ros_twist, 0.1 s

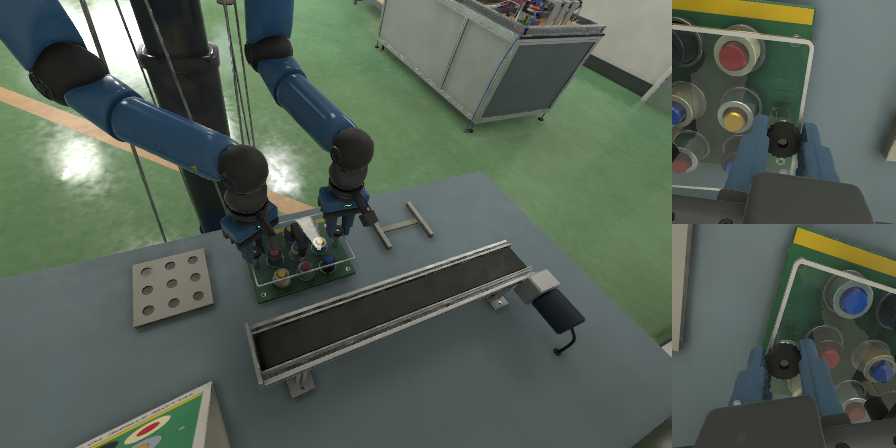R 349 110 72, -1 -1 -100, -57 82 0, 26. L 322 300 71, 0 1 -100, -5 100 1, 26. Base. Camera 729 117 614, -59 26 -76, 27 96 12

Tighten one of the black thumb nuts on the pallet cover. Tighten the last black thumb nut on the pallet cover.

right_twist: {linear: {x: 0.000, y: -0.001, z: 0.000}, angular: {x: 0.04, y: -0.01, z: -1.72}}
right_gripper: {position: 0.017}
left_twist: {linear: {x: 0.000, y: 0.000, z: 0.000}, angular: {x: 0.00, y: 0.00, z: -1.73}}
left_gripper: {position: 0.017}
cmd_vel: {linear: {x: 0.000, y: 0.000}, angular: {z: 0.00}}
